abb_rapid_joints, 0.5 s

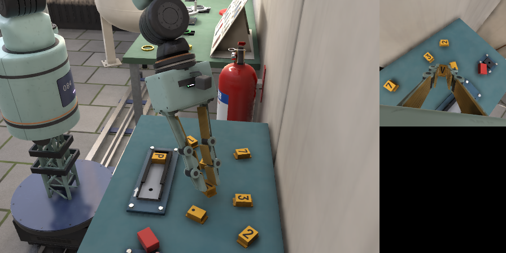R joints 38 43 107 108 -6 82, 726 -579 65, 31 -36 -88, -75 -66 1, 22. Torso joints 157. Base. Camera 756 -1130 562, -10 83 -55, 99 12 0
MoveAbsJ [37.6,42.9,107.4,108.0,-6.1,81.6], vmax, fine, tool0;
g_MoveTo 22.4;
Set_torso [156.9];
Set_base [0.0,0.0,0.0];

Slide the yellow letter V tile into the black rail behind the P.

MoveAbsJ [44.7,40.1,112.5,107.2,5.1,60.6], vmax, fine, tool0;
g_MoveTo 11.7;
Set_base [0.1,0.0,0.0];
